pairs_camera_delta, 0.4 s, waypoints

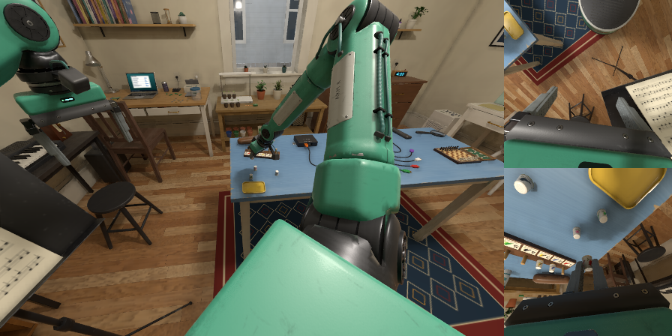R 5 -65 841, -36 41 84, -72 45 -53, 16. L -343 -48 375, 0 77 64, -63 50 -60, 110. Camera 594, 0 -77 -64

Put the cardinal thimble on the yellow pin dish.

R: position x=+14 y=+103 z=-75 rotation rx=+1.3 ry=-0.9 rz=+0.9 grip=-3 | L: position x=+0 y=+0 z=+0
